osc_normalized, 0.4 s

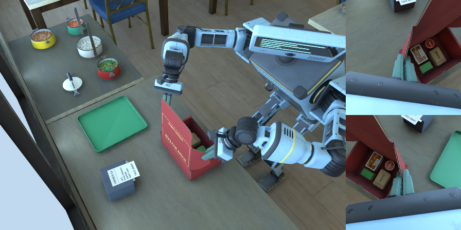R 670 -141 195, 45 35 -82, 65 -76 3, 2. L 669 141 200, 46 -36 -81, -65 -76 -4, 4. Base. Camera 1077 587 1175, -33 -54 -78, -84 55 -2

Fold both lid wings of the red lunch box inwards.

[-0.085, 0.083, -0.017, 0.003, -0.047, -0.463, 1.00, -0.084, -0.082, -0.024, -0.006, -0.030, 0.457, 1.00, 0.000, 0.000, 0.000]
